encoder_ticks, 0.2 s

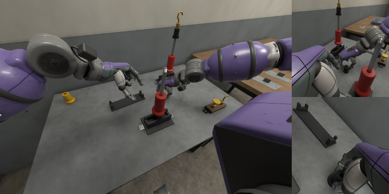R joints -7 106 18 118 67 -28 33, 485 -312 32, 0 0 -100, 94 34 1, 23, tips 15 26 124, 24 64 126, 6 64 125, -10 41 66. L joints 116 26 -74 110 87 -53 49, 432 -134 195, -39 -42 -82, -70 71 -3, 44, tips 15 -6 124, 15 -87 125, 6 -44 74, -10 -40 66. Torso joints 303. Base. Camera 189 -38 426, 61 -33 -72, -48 -88 0
1964,3249,2250,3395,2809,1726,2424,23,15,26,124,24,64,126,6,64,125,-10,41,66,3373,2343,1201,3295,3037,1440,2601,44,15,-6,124,15,-87,125,6,-44,74,-10,-40,66,303,0,0,2048

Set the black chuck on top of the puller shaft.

1964,3249,2250,3395,2809,1726,2424,5,15,30,124,24,58,126,6,59,125,-10,41,65,3373,2343,1201,3295,3037,1440,2601,44,15,-6,124,15,-88,126,6,-44,74,-10,-41,65,303,0,0,2048
